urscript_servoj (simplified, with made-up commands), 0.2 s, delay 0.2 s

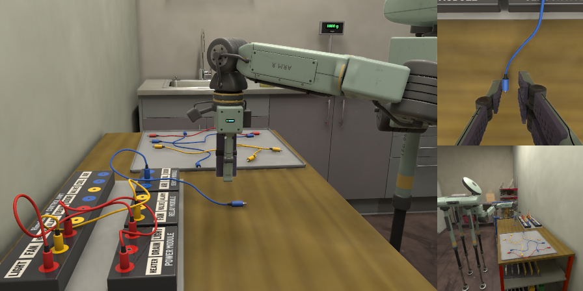R joints -70 103 78 108 75 96 -40, 675 109 81, 1 0 -100, -1 -100 0, 23. Torso joints 611. Base. Camera 768 894 357, -9 -96 -27, -100 9 0
servoj([-1.2144, 1.7911, 1.3695, 1.8834, 1.3011, 1.6806, -0.6945])
rq_move(207)
set_torso([0.611])
set_base([0.000, 0.000, 0.0000])

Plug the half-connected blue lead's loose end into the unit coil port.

servoj([-1.2104, 1.7588, 1.4328, 1.8860, 1.3180, 1.6777, -0.6806])
